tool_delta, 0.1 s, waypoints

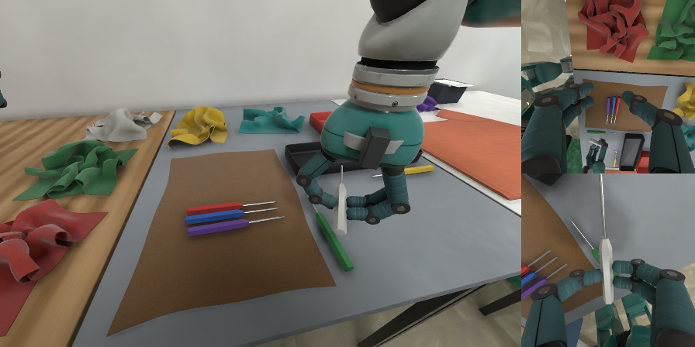R 111 199 174, 1 100 -1, 94 -1 -34, 12, tips 0 -16 129, 12 13 130, -12 13 130. L -222 38 134, 0 100 -1, -21 1 98, 39, tips 0 29 145, 12 -28 146, -12 -28 146. Base. Head -12 38. Camera 248, 0 61 79, 100 0 0

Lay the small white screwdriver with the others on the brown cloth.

R489456500500501532488t500503499i500497499m500497499 L500500500500500500501t500500500i500500500m500500500 B500500500 E496498
